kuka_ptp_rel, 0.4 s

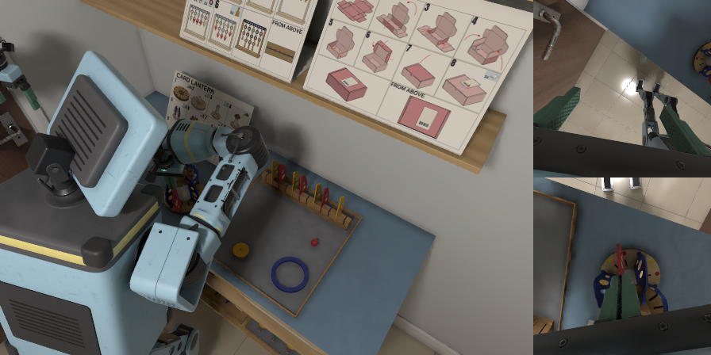R joints 121 15 -107 107 -83 74 -100, 402 -18 173, 0 -1 -100, -15 99 -1, 3. L joints 166 67 -113 100 -63 116 -145, 377 414 463, 0 1 -100, 0 -100 -1, 110. Torso joints 463. Base. Camera -287 -538 1157, 63 17 -76, 26 -97 0

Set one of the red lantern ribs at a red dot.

R: PTP_REL {A1 -0.32, A2 -0.52, A3 -0.02, A4 -1.03, A5 -0.04, A6 0.00, A7 -0.47}
R: GRIP(0.0)
